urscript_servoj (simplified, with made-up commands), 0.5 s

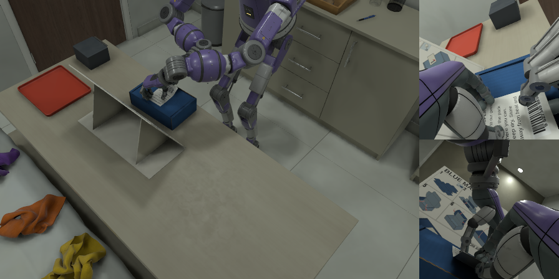R joints 65 23 -78 108 -47 -79 86, 551 2 105, 79 -1 -61, 61 -1 79, 12, tips 16 26 124, 16 62 125, 6 44 72, -10 40 66. L joints 90 12 -52 55 76 -70 -39, 625 0 84, -6 -3 -100, -37 93 -1, 35, tips 17 -22 124, 21 -73 125, 4 -71 123, -12 -75 122. Torso joints 417. Base. Camera 1312 852 1121, -49 -41 -77, -66 75 3
right: servoj([1.1261, 0.4018, -1.3536, 1.8854, -0.8206, -1.3749, 1.5059])
right: rq_move(224)
right: set_thumb([0.016, 0.026, 0.124])
right: set_index([0.016, 0.062, 0.125])
right: set_middle([0.006, 0.044, 0.072])
right: set_ring([-0.010, 0.040, 0.066])
left: servoj([1.5773, 0.2106, -0.9019, 0.9533, 1.3231, -1.2260, -0.6851])
left: rq_move(163)
left: set_thumb([0.017, -0.022, 0.124])
left: set_index([0.021, -0.073, 0.125])
left: set_middle([0.004, -0.071, 0.123])
left: set_ring([-0.012, -0.075, 0.122])
set_torso([0.417])
set_base([0.000, 0.000, 0.0000])

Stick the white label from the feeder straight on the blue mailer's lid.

right: servoj([1.0826, 0.4239, -1.3881, 1.9913, -0.8641, -1.4530, 1.4724])
right: rq_move(239)
right: set_thumb([0.015, 0.031, 0.124])
right: set_index([0.015, 0.062, 0.125])
right: set_middle([0.006, 0.044, 0.074])
right: set_ring([-0.010, 0.041, 0.065])
left: servoj([1.5735, 0.2076, -0.9028, 0.9360, 1.3229, -1.2219, -0.6977])
left: rq_move(154)
left: set_thumb([0.015, -0.021, 0.124])
left: set_middle([0.004, -0.074, 0.125])
set_base([0.000, 0.000, -0.0001])
